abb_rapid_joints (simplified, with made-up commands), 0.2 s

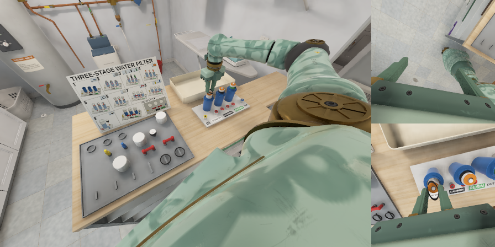R joints 79 80 -83 90 118 -100 54, 410 -525 160, -1 -1 -100, -24 -97 1, 24. L joints -17 88 46 115 160 -149 87, 318 466 334, 0 0 -100, 0 -100 0, 110. Torso joints 405. Base. Head -43 52. Camera 99 -51 575, 44 -42 -79, -69 -73 0
T_ROB_R: MoveAbsJ [79.1,80.1,-82.8,90.0,118.0,-100.1,54.4], v10, fine, tool0;
T_ROB_R: g_MoveTo 23.5;
T_ROB_L: MoveAbsJ [-17.0,87.5,45.8,115.3,159.9,-149.1,86.8], v10, fine, tool0;
T_ROB_L: g_MoveTo 110.0;
Set_torso [405.1];
Set_base [0.0,0.0,0.0];
Set_head [-43.3,52.4];

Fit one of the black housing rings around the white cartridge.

T_ROB_R: MoveAbsJ [79.0,79.8,-82.9,89.8,117.8,-100.4,54.6], v10, fine, tool0;
T_ROB_R: g_MoveTo 22.1;
T_ROB_L: MoveAbsJ [-17.0,87.5,45.8,115.3,159.8,-149.0,86.7], v10, fine, tool0;
